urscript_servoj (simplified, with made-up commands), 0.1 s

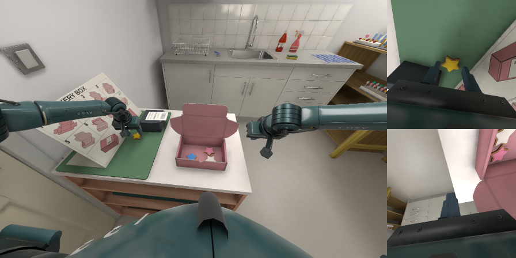R joints 111 47 -125 118 -119 58 -99, 497 -203 147, 50 0 -87, 0 100 -1, 0. L joints 90 52 -114 80 -96 55 -138, 558 366 48, 24 4 -97, -17 98 0, 52. Torso joints 402. Base. Head 6 43. Camera 111 8 535, 72 7 -69, 10 -100 0
right: servoj([1.9304, 0.8236, -2.1795, 2.0615, -2.0764, 1.0144, -1.7225])
right: rq_move(255)
left: servoj([1.5734, 0.9146, -1.9961, 1.4005, -1.6726, 0.9639, -2.4102])
left: rq_move(135)
set_torso([0.402])
set_base([0.000, 0.000, 0.0000])
set_head([0.0997, 0.7579])

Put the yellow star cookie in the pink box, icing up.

right: servoj([1.9297, 0.8238, -2.1801, 2.0616, -2.0775, 1.0138, -1.7220])
left: servoj([1.5199, 0.8930, -2.0003, 1.3624, -1.6847, 0.9106, -2.4163])
